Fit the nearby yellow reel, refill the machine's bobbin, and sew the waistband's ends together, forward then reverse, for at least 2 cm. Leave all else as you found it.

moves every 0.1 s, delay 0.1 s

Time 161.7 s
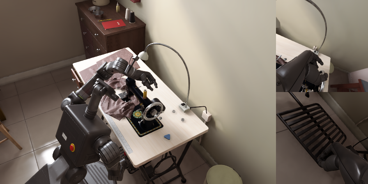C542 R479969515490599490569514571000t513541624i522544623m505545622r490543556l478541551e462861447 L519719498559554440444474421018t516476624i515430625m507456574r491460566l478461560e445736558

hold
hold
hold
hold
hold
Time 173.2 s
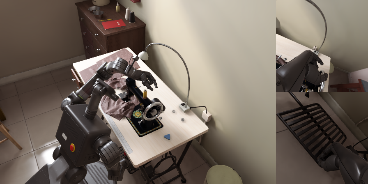C542 R479969515490599490569514571000t513541624i522544623m505545622r490543556l478541551e462861447 L519719498559554440444474421018t516476624i515430625m507456574r491460566l478461560e445736558

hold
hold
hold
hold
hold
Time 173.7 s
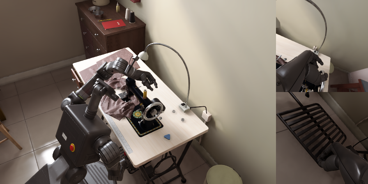C542 R479969515490599490569514571000t513541624i522544623m505545622r490543556l478541551e462861447 L519719498559554440444474421018t516476624i515430625m507456574r491460566l478461560e445736558

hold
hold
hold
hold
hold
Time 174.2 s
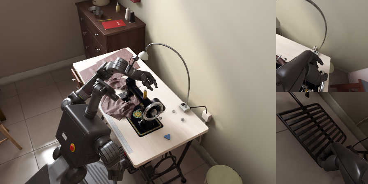C542 R479969515490599490569514571000t513541624i522544623m505545622r490543556l478541551e462861447 L519719498559554440444474421018t516476624i515430625m507456574r491460566l478461560e445736558

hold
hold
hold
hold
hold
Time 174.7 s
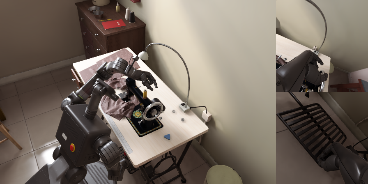C542 R479969515490599490569514571000t513541624i522544623m505545622r490543556l478541551e462861447 L519719498559554440444474421018t516476624i515430625m507456574r491460566l478461560e445736558

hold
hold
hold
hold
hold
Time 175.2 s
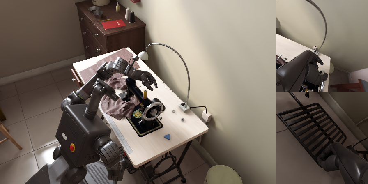C542 R479969515490599490569514571000t513541624i522544623m505545622r490543556l478541551e462861447 L519719498559554440444474421018t516476624i515430625m507456574r491460566l478461560e445736558

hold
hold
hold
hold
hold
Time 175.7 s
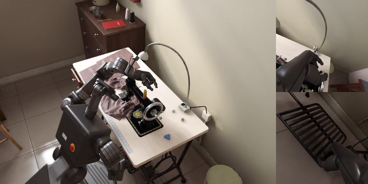C542 R479969515490599490569514571000t513541624i522544623m505545622r490543556l478541551e462861447 L519719498559554440444474421018t516476624i515430625m507456574r491460566l478461560e445736558

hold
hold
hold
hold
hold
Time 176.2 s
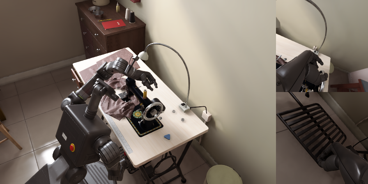C542 R479969515490599490569514571000t513541624i522544623m505545622r490543556l478541551e462861447 L519719498559554440444474421018t516476624i515430625m507456574r491460566l478461560e445736558

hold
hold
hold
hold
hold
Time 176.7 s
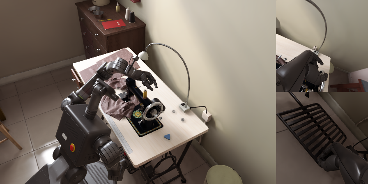C542 R479969515490599490569514571000t513541624i522544623m505545622r490543556l478541551e462861447 L519719498559554440444474421018t516476624i515430625m507456574r491460566l478461560e445736558

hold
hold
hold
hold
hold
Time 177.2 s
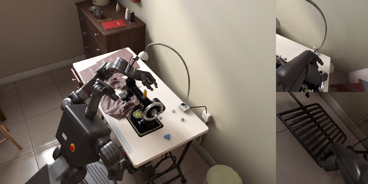C542 R479969515490599490569514571000t513541624i522544623m505545622r490543556l478541551e462861447 L519719498559554440444474421018t516476624i515430625m507456574r491460566l478461560e445736558

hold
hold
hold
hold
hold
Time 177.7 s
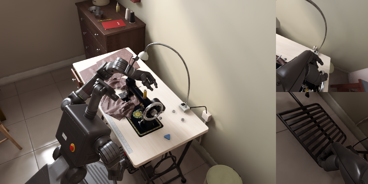C542 R479969515490599490569514571000t513541624i522544623m505545622r490543556l478541551e462861447 L519719498559554440444474421018t516476624i515430625m507456574r491460566l478461560e445736558

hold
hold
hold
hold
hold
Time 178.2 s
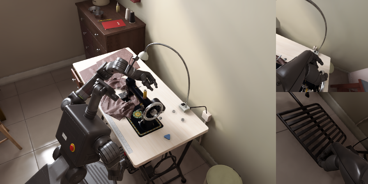C542 R479969515490599490569514571000t513541624i522544623m505545622r490543556l478541551e462861447 L519719498559554440444474421018t516476624i515430625m507456574r491460566l478461560e445736558

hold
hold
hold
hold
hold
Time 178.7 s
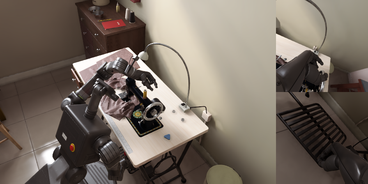C542 R479969515490599490569514571000t513541624i522544623m505545622r490543556l478541551e462861447 L519719498559554440444474421018t516476624i515430625m507456574r491460566l478461560e445736558

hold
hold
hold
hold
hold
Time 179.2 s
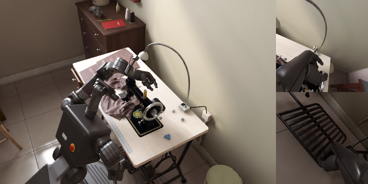C542 R479969515490599490569514571000t513541624i522544623m505545622r490543556l478541551e462861447 L519719498559554440444474421018t516476624i515430625m507456574r491460566l478461560e445736558

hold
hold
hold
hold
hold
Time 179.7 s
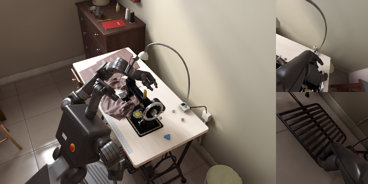C542 R479969515490599490569514571000t513541624i522544623m505545622r490543556l478541551e462861447 L519719498559554440444474421018t516476624i515430625m507456574r491460566l478461560e445736558

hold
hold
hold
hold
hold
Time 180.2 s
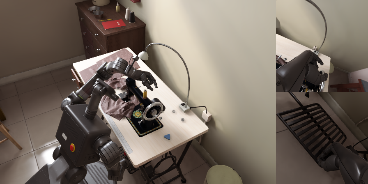C542 R479969515490599490569514571000t513541624i522544623m505545622r490543556l478541551e462861447 L519719498559554440444474421018t516476624i515430625m507456574r491460566l478461560e445736558

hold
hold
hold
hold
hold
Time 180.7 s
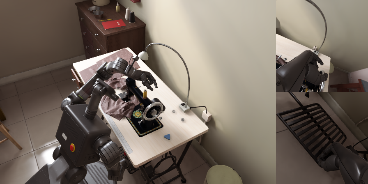C542 R479969515490599490569514571000t513541624i522544623m505545622r490543556l478541551e462861447 L519719498559554440444474421018t516476624i515430625m507456574r491460566l478461560e445736558

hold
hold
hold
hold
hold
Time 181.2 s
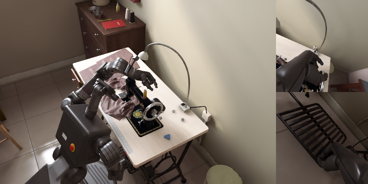C542 R479969515490599490569514571000t513541624i522544623m505545622r490543556l478541551e462861447 L519719498559554440444474421018t516476624i515430625m507456574r491460566l478461560e445736558

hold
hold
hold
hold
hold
